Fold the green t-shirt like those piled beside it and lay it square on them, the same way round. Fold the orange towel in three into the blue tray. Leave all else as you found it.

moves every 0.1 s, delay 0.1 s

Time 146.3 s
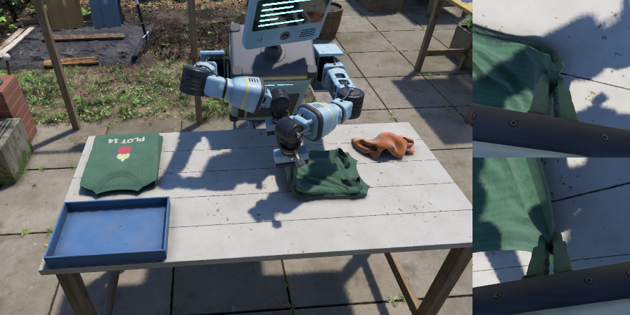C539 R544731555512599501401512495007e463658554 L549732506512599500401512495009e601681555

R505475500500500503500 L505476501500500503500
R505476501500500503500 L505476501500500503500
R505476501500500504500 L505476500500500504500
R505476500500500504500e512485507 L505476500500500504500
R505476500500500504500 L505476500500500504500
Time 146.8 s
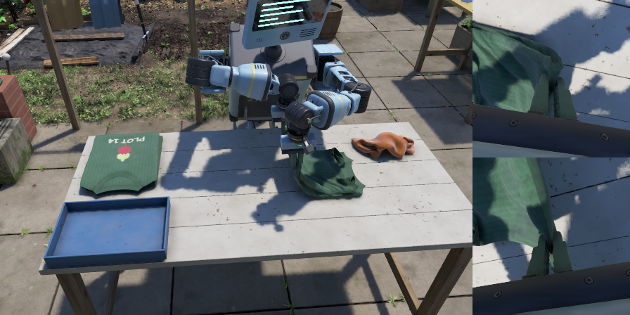C539 R547718555505600500400505495007e468651556 L551718506505600500400505495009e606676556

R504478500499500504500 L504477501500500503500
R503486501 L502486501500500502500e503491502
L501496500
hold
hold
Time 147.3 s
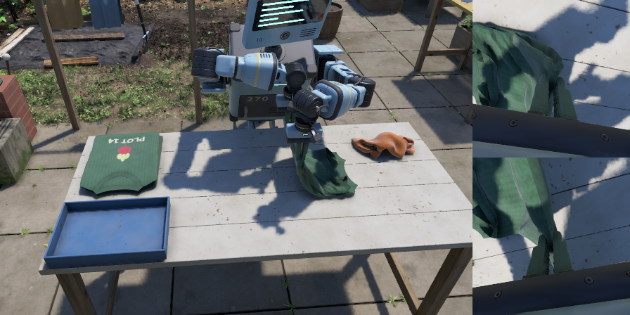C539 R549709555500600499400500495007e472646559 L553709507500600500400500495009e608671557

hold
hold
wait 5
R496491500500496500500e495503498 L499490499500496500500
R492481499500492500500e490506496 L499481499500493500500
R490477499500493500500e490502499 L498477500500493500500
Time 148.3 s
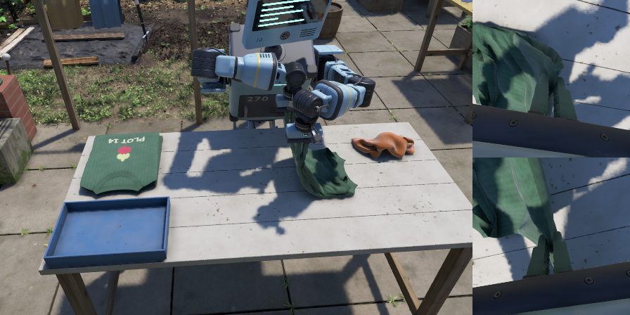C539 R549707555500600500400500492007e471646559 L553708506500600500400500492009e608670558

R491478499501495500500 L498478500500494500500
R491478499501495501500 L499478500500495500500
R491478499500495501500 L499478500500496500500e492483504
R492478499500495500500 L499478500500496500500e493481506
R492477499500496500500 L499478501500495500500e492483505
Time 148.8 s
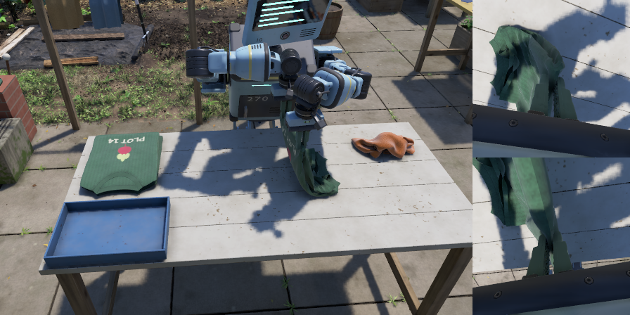C539 R543695554500600500402500481007e466645560 L552696506500600500402500482009e604663559

R491478499500496500500 L499478501500495500500e491486505
R491478499500495500500 L499478500500495500500
R489481497500493501500 L500482500499493501500
R487485495500491502500 L501485500499491501500
R486487494499490503500 L502486499499490502500
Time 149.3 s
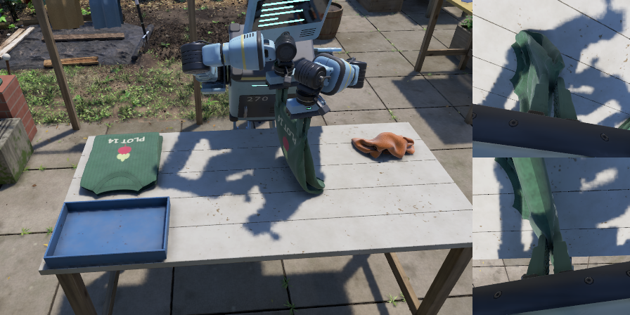C539 R538683553500600500404500472007e463642562 L552684506499600500404499472009e599656562

R486486494499490503500 L501486499499490502500
R486485494499490502500 L502486500499490502500
R486486493499490502500 L501486501499490502500
R486486493499490502500 L501486501499490502500
R486486493499490502500 L501486501499490502500
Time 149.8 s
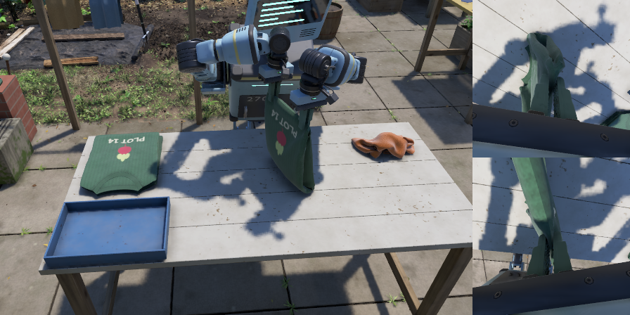C539 R530675550496600498411495454007e459641563 L553676506496600498411495454009e599652563

R486486493499490502500e493492507 L501486501499490502500
R487486493499490502500e493491508 L501486502499490502500
R487486492498490502500 L500486502499490502500
R487487491498490502500 L501486502498490502500
R489488491498490504500 L502488502497490503500
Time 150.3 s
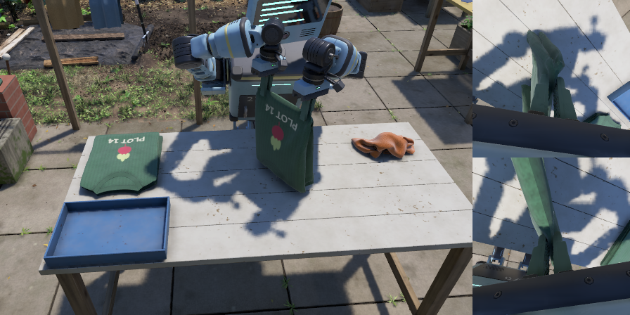C539 R522667545493600493423490437007e455638566 L553667507492600494423490437009e599648565

R491490491496491505500 L503491502496490504500
R493492491495491505500 L504492502495490505500
R492492490494490505500 L504492502495490505500e521495506
R492492490494490505500 L503492502495491505500
R493492490495490505500 L503492502494491505500
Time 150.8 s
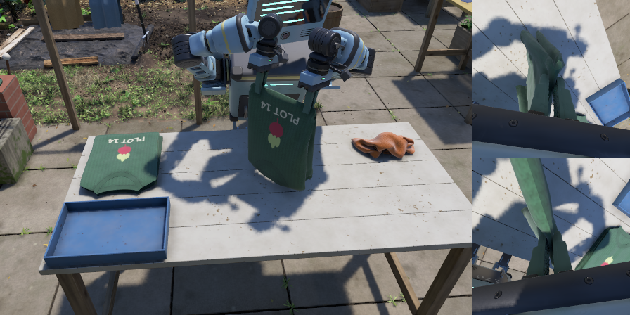C539 R518662540487598485436480426007e455637567 L555663508487598485436480426009e607646567

R493492489495490504500 L503492502494490504500
R493492489494490504500 L503491502494490504500
R493492490494490504500 L502491503494490504500
R494492489494490504500 L502492503494490504500
R494492489493491503500 L502492503494490503500
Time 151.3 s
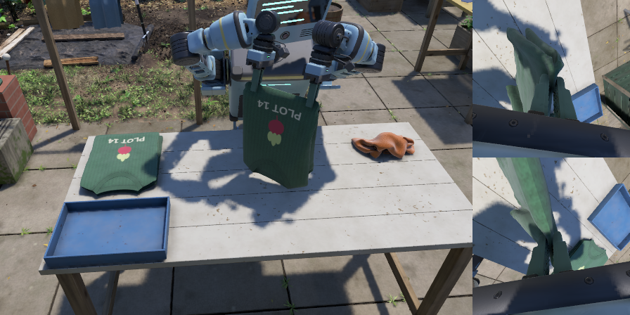C539 R514658534483594471453467418007e454636568 L556658509483594471452466419009e616644570

R494492489493491503500 L502492503494490503500
R494491489493490503500 L501492504493490503500
R495492488493490503500 L502492503493491503500
R497493488492491503500 L503493501492492503500
R499494487490493503500 L504494499490492503500
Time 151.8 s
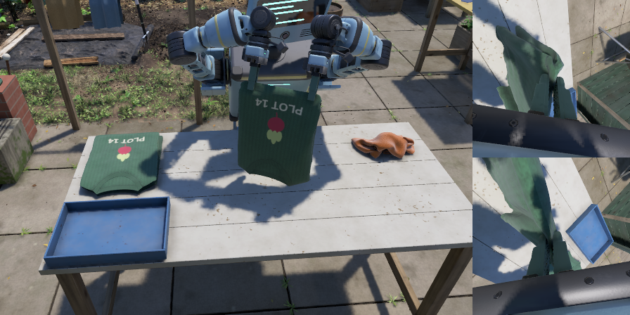C539 R511653527485588455472452417007e450636569 L557654511484588455471452417008e623642574

R501495487489494503500 L504495498489493503500
R501495487489493503500 L504495498489493503500e511506501
R501495487489493503500 L504495498489493503500e510507500
R501495487489493503500 L504495498489493503500e509506500
R501495487488493502500 L503494498488493502500e506507498
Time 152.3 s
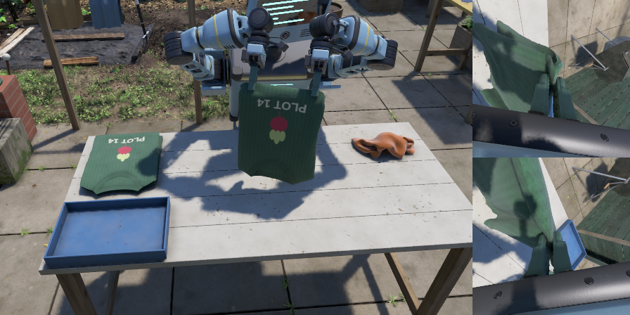C539 R511650521487577438484437424007e448636570 L559651510487577438484436425008e628644575

R501495487488493502500 L503494498489493502500
R501495487489493502500 L503495498489493502500
R501495487489494501500 L503494499488493501500
R501495487488494500500e491513494 L503495499488493500500
R502495488488493501500e492517491 L503495498489493501500e501503498
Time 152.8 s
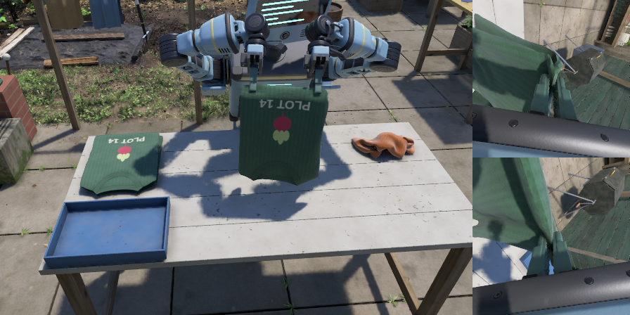C539 R512648513494562422495421439007e443638570 L560648509494561421495421439008e631645575

R502496489490495501500e493513494 L503496497490495501500e500509494
R502496490490497500500e494508497 L503497497491496500500e501508496
R502496491490497500500e495511495 L503496498490496500500
R501497493491497500500e495514493 L502496497490497500500
R501497492491497500500e495512495 L502497497491497500500
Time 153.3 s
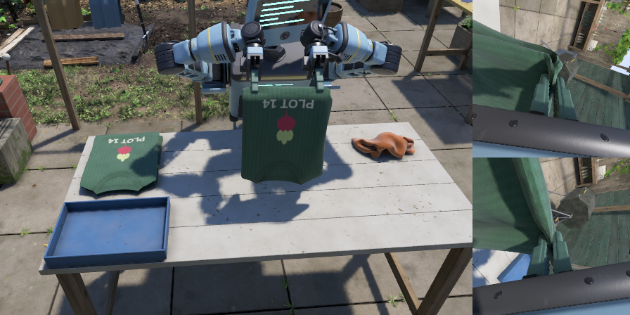C539 R513645507501545411501411455007e440645567 L562646508501545411501411455008e631648574

R502497492491497500500 L503497497492497500500
L502498499495498500500
R500499499498500500500
L500500500
hold
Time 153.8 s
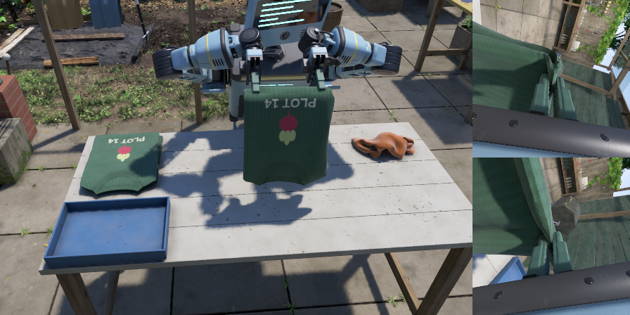C539 R514644505505534406502406466007e438649565 L563645507505535406502406465008e632648574

hold
hold
L500500501499500500500
hold
hold
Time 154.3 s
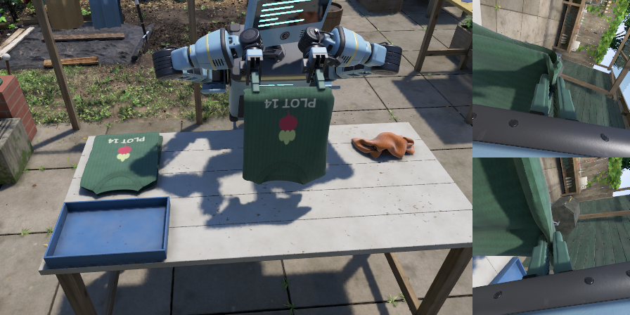C539 R514644505505534406502406466007e438649565 L563645507504534406502406466008e632649574

hold
hold
hold
hold
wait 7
B499498500
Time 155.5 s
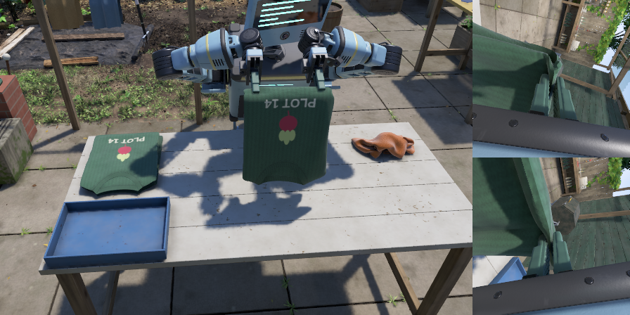C539 R514644505505534406502406466007e438649565 L563645507504534406502406466008e632649574

B498496500
L499499500 B497493500
B496491500
B495489501
B495487501
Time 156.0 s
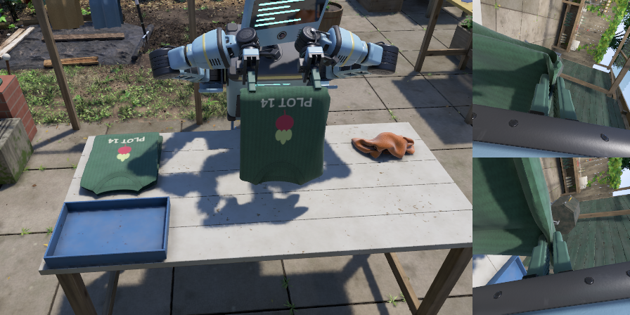C539 R511644506505534406502406466007e435649566 L559645508504534406502406466008e629649575

B494485500
B493483500
B492480501
B491478501
B490477500
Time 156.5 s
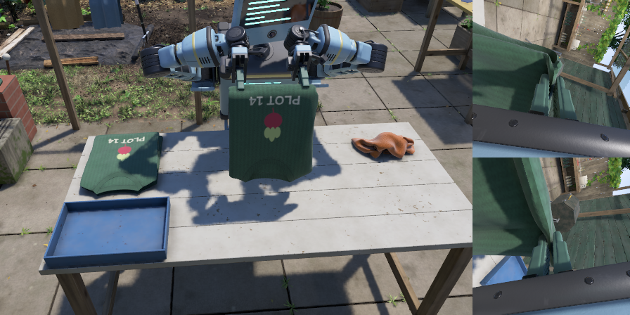C539 R501644509505534406502406466007e426649569 L550645512505534406502406466008e620649578

B489476500
B489473501
B488472501
B488470501
B487469501
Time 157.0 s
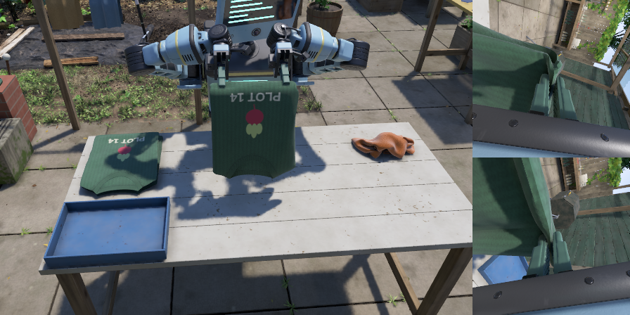C539 R487644514505535406502406466007e412649574 L535645517505534406502406466008e606649584

B486467501
B486466501
B486465501
B485464501
B484463501
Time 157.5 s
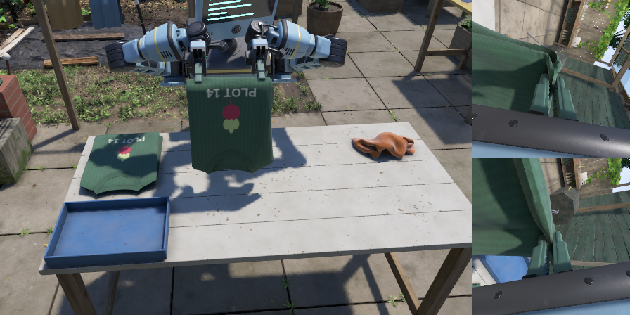C539 R468644521506534406502406466007e393649580 L517645524505534406502406466008e587649590

B484462501
B484462501
B484462501
B484461501
B484460501
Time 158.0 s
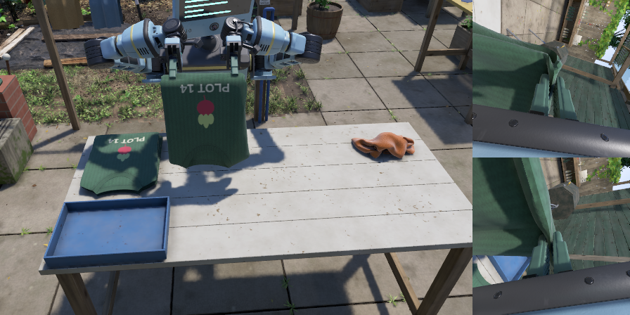C539 R447644528506534406503406466007e372649587 L495645531506534406502406466008e566649598

B483460501
B483461501
B483461502
B484461502
B484461501
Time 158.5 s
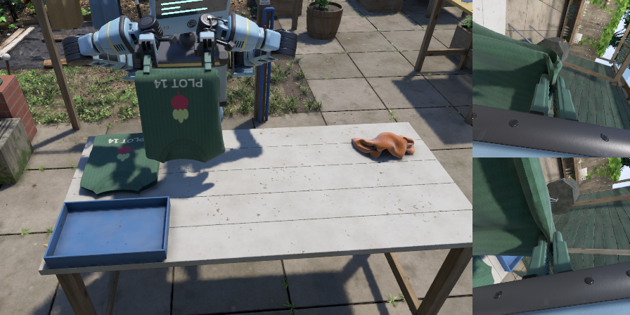C539 R425644536507534406503406466007e350649594 L474645539506534406503406466008e544649606

B484461501
B484462501
B484463501
B485464501
B486465501
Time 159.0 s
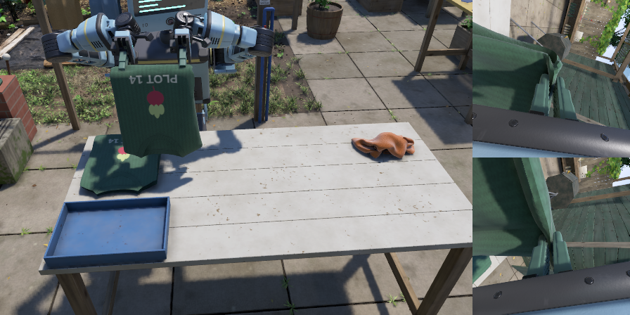C539 R404644543507534406503406466007e328649601 L452645546506534406503406466008e522649614

B486466501
L501500500 B486467501
B486468501
B487470501
B488472501
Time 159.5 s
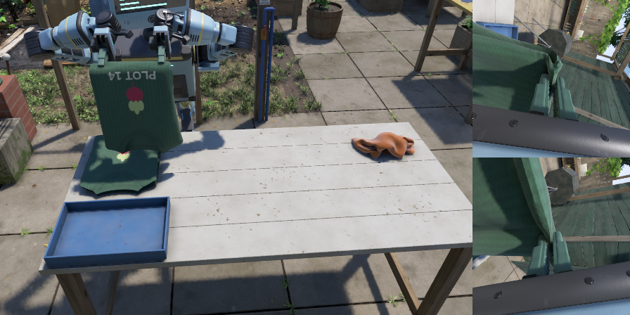C539 R383644550508534406503406466007e306649608 L432645553507534406503406466008e500649622

B489473501
B490475500
B490477500
B491478501
B492480501
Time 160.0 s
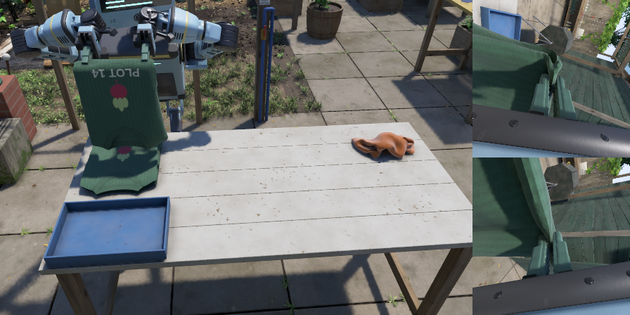C539 R371644553508534406503406466007e294649612 L419645557507534406503406466008e488649626

B493482500
B493484500
B494486501
B495489501
B496491500
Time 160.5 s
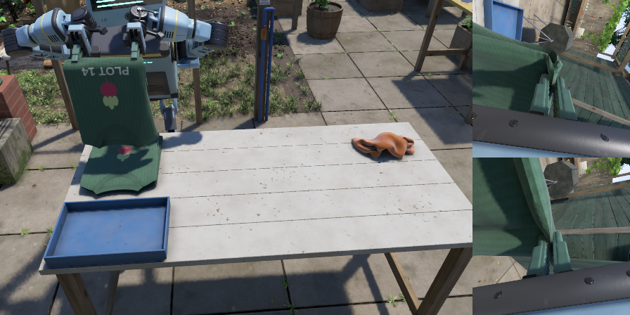C539 R362644556508534406503406466007e285649614 L410645561507534406503406466008e478649629

B497493500
B498495500
hold
hold
hold
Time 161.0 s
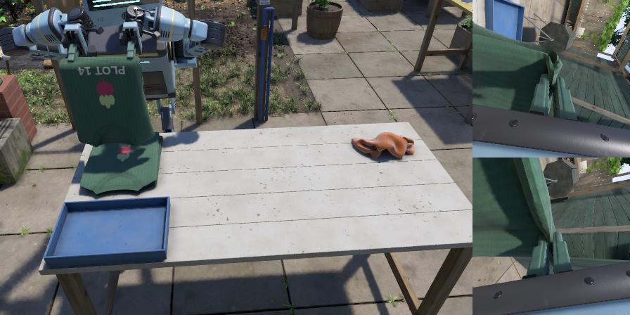C539 R359644557508534406503406466007e281649616 L407645561507534406503406466008e475649630

hold
hold
hold
L500500500
hold
